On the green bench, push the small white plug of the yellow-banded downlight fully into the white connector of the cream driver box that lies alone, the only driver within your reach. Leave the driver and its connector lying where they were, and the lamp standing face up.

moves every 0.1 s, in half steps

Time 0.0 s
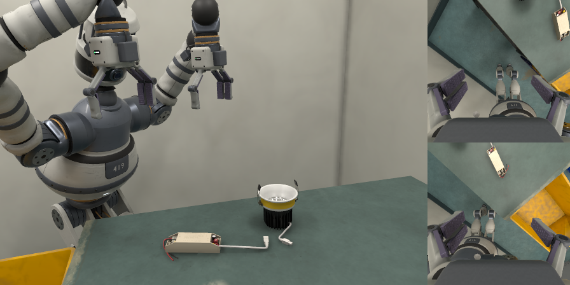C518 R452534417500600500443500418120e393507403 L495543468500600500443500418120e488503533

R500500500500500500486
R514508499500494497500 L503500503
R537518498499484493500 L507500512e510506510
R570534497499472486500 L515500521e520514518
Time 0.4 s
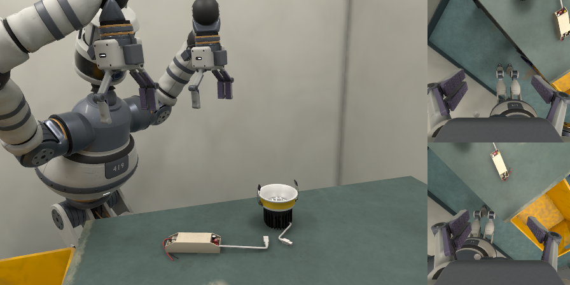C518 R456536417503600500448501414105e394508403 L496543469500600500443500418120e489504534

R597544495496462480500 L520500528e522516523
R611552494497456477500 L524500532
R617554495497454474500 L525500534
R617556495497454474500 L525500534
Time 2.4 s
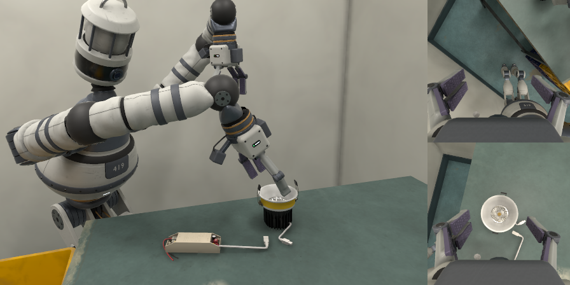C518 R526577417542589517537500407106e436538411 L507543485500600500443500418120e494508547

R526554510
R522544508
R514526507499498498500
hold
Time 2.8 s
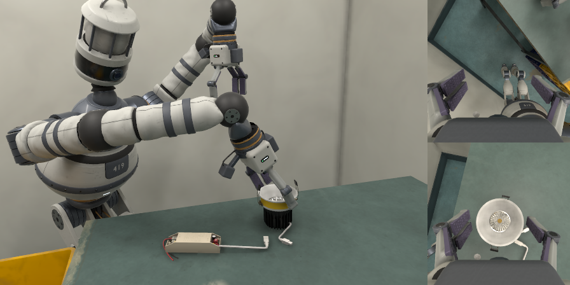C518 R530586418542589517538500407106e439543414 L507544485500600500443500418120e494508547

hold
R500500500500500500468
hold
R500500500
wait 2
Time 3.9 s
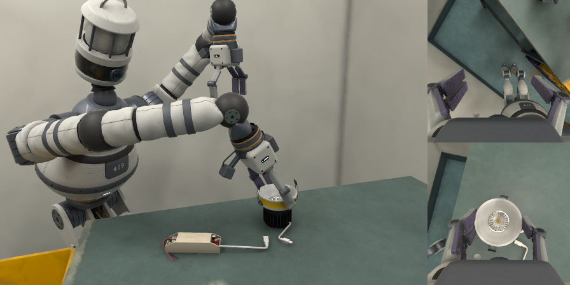C518 R530586418542589517538500407081e439543414 L507544485500600500443500418120e494508547

R506488508500518500500
R508488509500528500500
R509492514500536500500e501488504
R510494515500540500500
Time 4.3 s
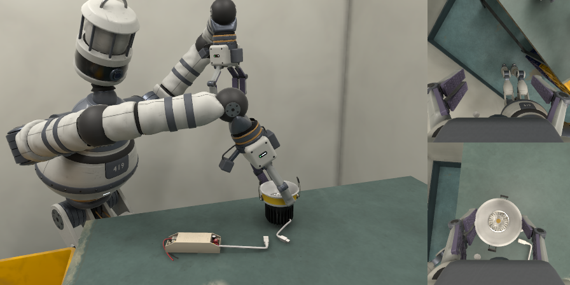C518 R532585420544589511525500403081e439541415 L507544485500600500443500418120e494508547

R510496515500540500500
R510498515500538500500
R510500515499538498500
R510498515500540500500
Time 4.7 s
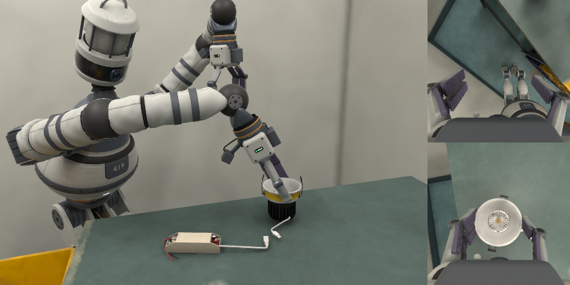C518 R534585423545589498495500400081e440538419 L507544484500600500443500418120e494508547

R509500514500540500500
R510500512500540500500
R510504512499538498500
R509504514500536500500
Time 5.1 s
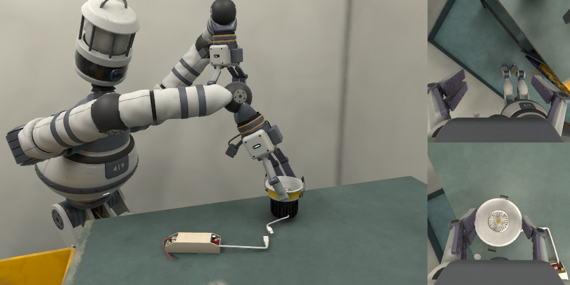C518 R536585425543589486469500405081e444537426 L507544484500600500443500418120e494508547

R508504509500532500500
R503504497500520500500
R500504484
R498500476
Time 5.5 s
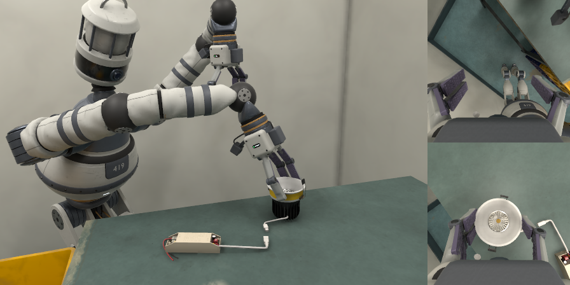C518 R537586425541589480455500411081e446538431 L507544485500600500443500418120e494508547

R498498476500500500500
R499498480
R499500486
R498500491
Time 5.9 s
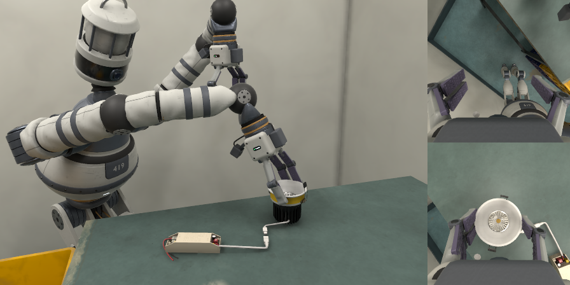C518 R536586421541589480455500411081e446539430 L507544485500600500443500418120e494508547

hold
hold
R500498500
hold
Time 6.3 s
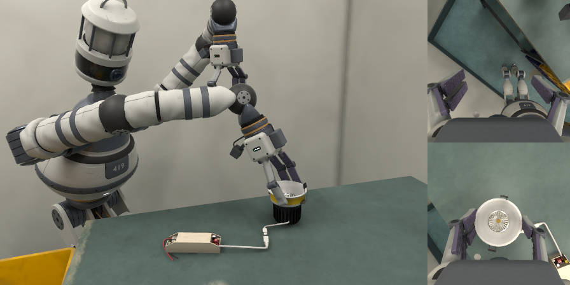C518 R536586421541589480455500411081e445539429 L507544485500600500443500418120e494508547

hold
hold
R500498497
R499498493
R500500490
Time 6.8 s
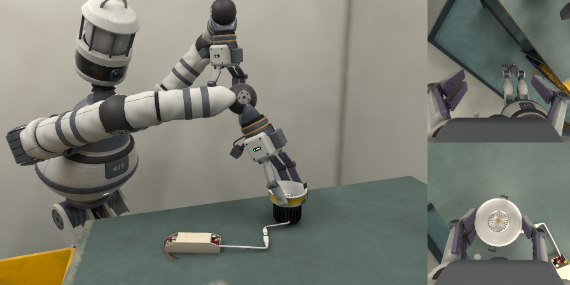C518 R536586420541589480455500411081e446539429 L507544485500600500443500418120e494508547

R500502490
R500502490
R498500491
R499500493
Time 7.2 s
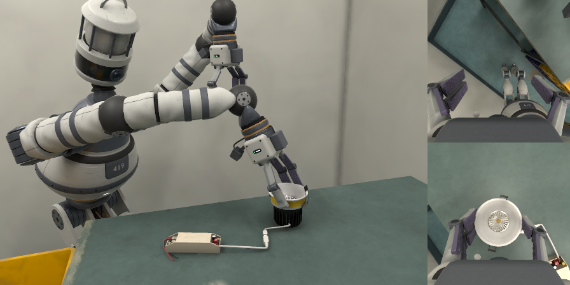C518 R536586418541589480455500411081e445539429 L507544485500600500443500418120e494508547

hold
R500500500
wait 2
R500500500500500500514
hold
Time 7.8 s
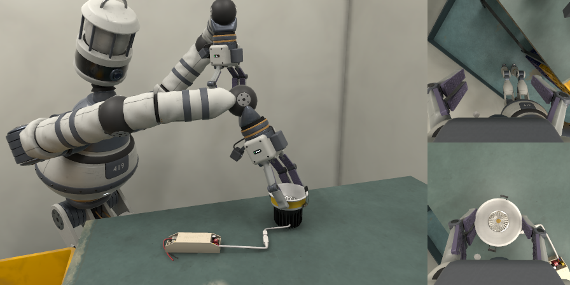C518 R536586418541589480455500411081e445539428 L507544485500600500443500418120e494508547

hold
hold
hold
hold
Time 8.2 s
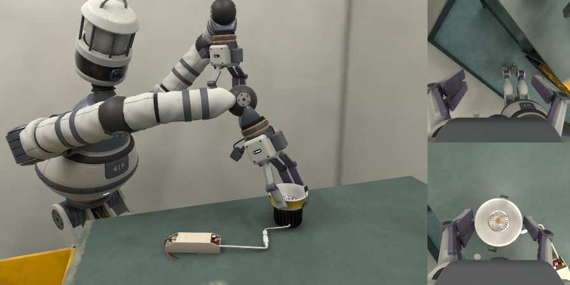C518 R536586418541589480455500411095e445539428 L507544485500600500443500418120e494508547

R494488502502508499500
R485470507506518498500e492482491
R474448506512538495500
R462438500521560491500
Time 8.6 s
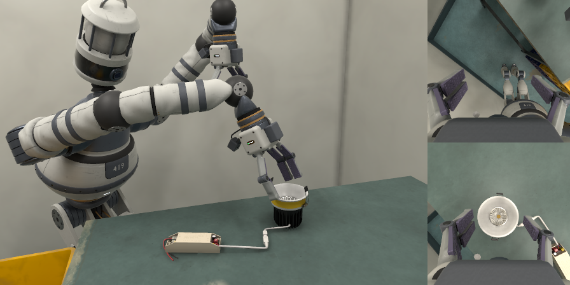C518 R533580419539589478441506419095e444536427 L507544485500600500443500418120e494508547

R455448483527580488500
R454472466531592487500
R458492452532596489460
R460502448534598488460e487496477
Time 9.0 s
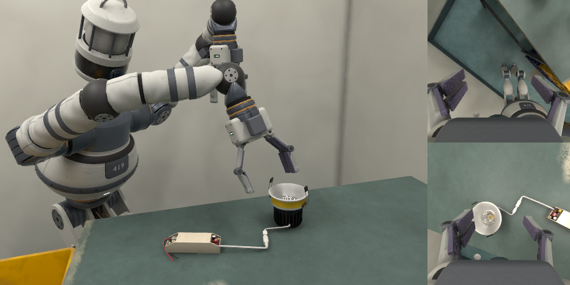C518 R525575412532591474408524469095e439529424 L507544485500600500443500418120e494508547

R462508451534598488460e491506476
R467514457534598488460
R475520466531596487500
R483526476531596487500
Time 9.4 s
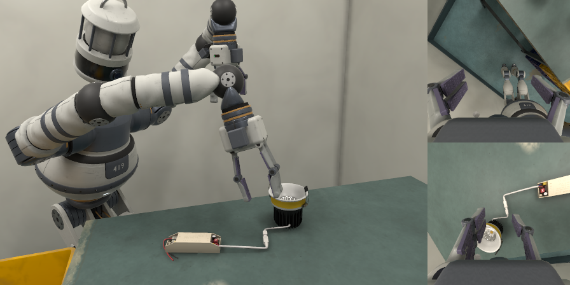C518 R519577405524594476412531536054e438530420 L507544485500600500443500418120e494508547

R491536486531596487500
R499544496533596486500
R504554502531598485500
R508562509530596486500
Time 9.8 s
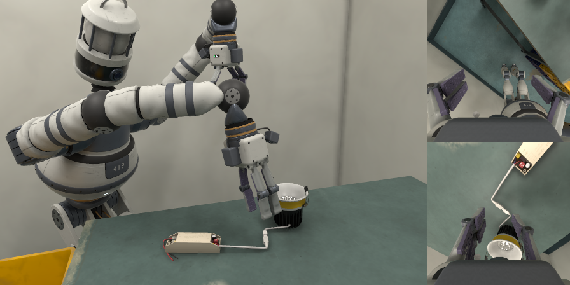C518 R519585404520596482449525582054e440535420 L507544485500600500443500418120e494508547

R512564511528584490500
R513560513523566494500
R512542508515540496500
R507522505
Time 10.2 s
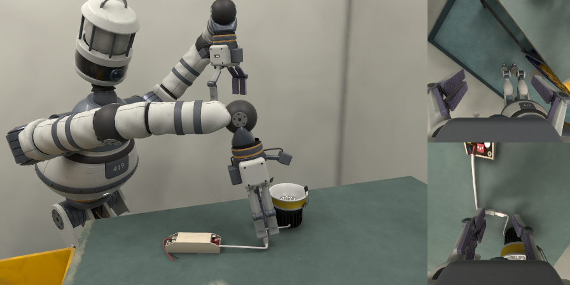C518 R521596406517598489493512599054e444542423 L507544484500600500443500418120e494508547

hold
R500500500499500498500
hold
hold
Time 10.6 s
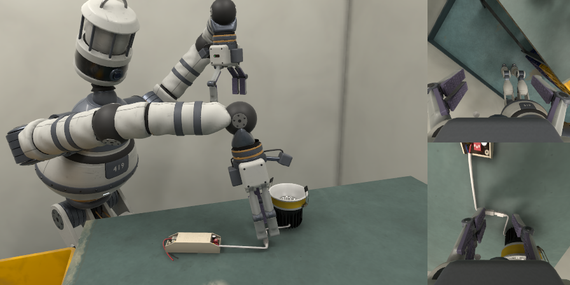C518 R521597406518598489495512599054e444542423 L507544485500600500443500418120e494508547

hold
R504504499498502501500
R509510498498504501500
R508518501
R504518499
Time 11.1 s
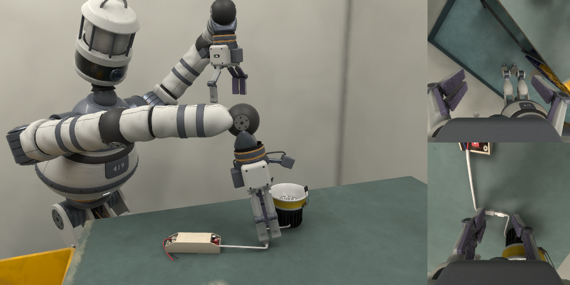C518 R522598406518598488496513599054e446546426 L507544485500600500443500418120e494508547

R500516500
R500514500499502498492
R500516497
R501514494497500500484
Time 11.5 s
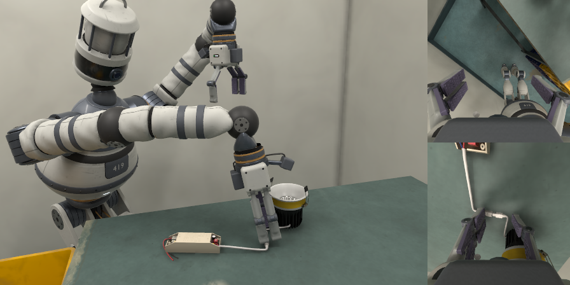C518 R522599406518597487498513599054e445545425 L506543485500600500443500418120e494508547

R501514492496496501500
R500514490493494501477
R498516488493492501500
R500518497494490502487
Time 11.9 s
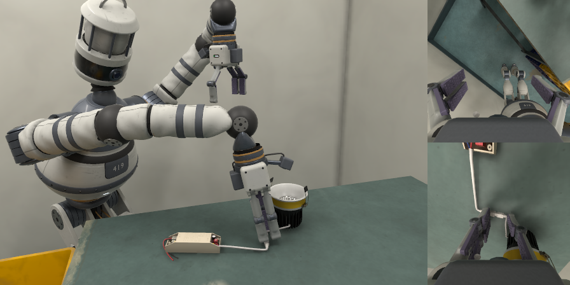C518 R522599404519597485495517599035e444543424 L506544485500600500443500418120e494508547

R499518493496490501500
R501518494496492501500
R499518493497494500500
R501518492
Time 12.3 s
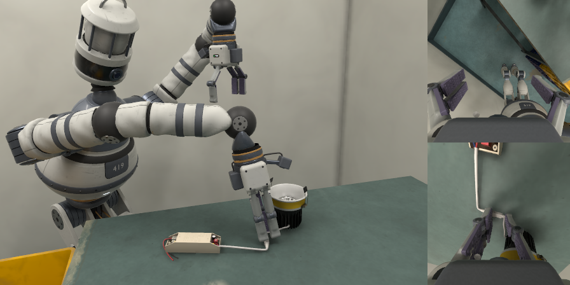C518 R522599404520596481489521597026e444542423 L506544485500600500443500418120e494508547

R501516492500498500506
hold
hold
R500514497503500500516
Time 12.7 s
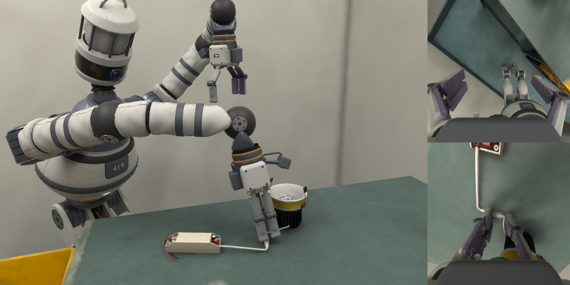C518 R522599404520596481489521597025e443541423 L506543485500600500443500418120e494508547

R501510502506500501500
R501504504508500501500
R501498507508498501520
R499488506
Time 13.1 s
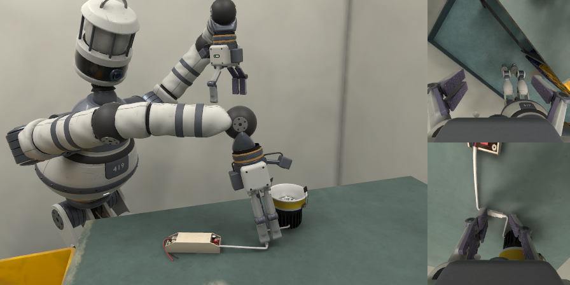C518 R522599405519597485488518598045e444542423 L507544484500600500443500418120e494508547

R498470504502500496500
R490438500501500494500
R482410500502500493500
R472392500
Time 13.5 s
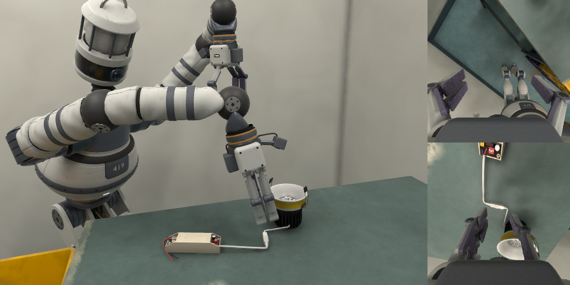C518 R520586405523596486489517598046e440534420 L507543484500600500443500418120e494508547

R467392501504500499500
R472410500506500501500
R479430499
R487460500503500500500
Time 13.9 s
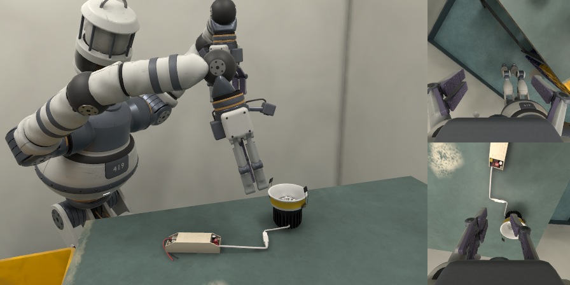C518 R515569405524596488489515598046e435525420 L507543485500600500443500418120e494508547

hold
hold
hold
hold
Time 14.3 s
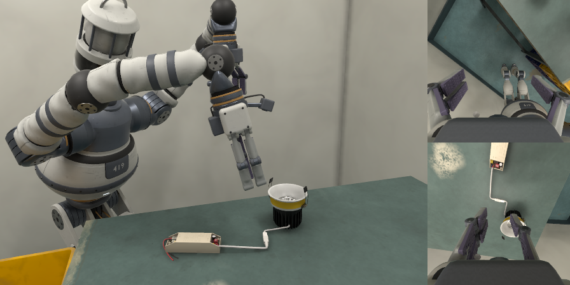C518 R514568405524597489489514598046e434524420 L507544485500600500443500418120e494508547

hold
hold
hold
hold
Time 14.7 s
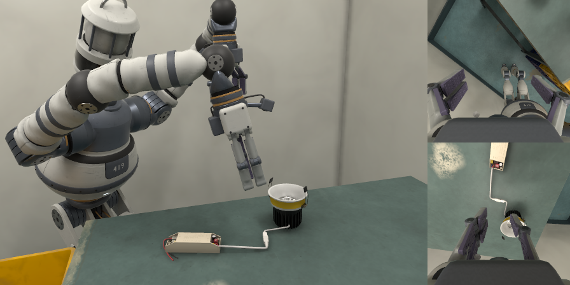C518 R514568405523597489489514598046e434524420 L507543485500600500443500418120e494508547

hold
hold
hold
hold
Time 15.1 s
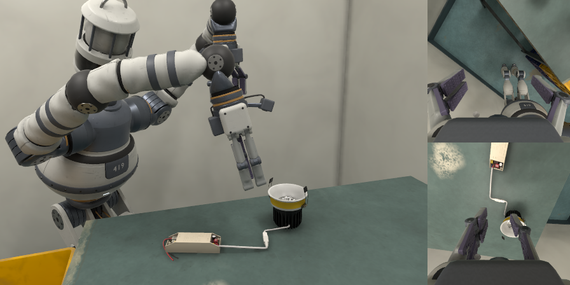C518 R514568405523597489489514598046e434524420 L507543485500600500443500418120e494508547

done
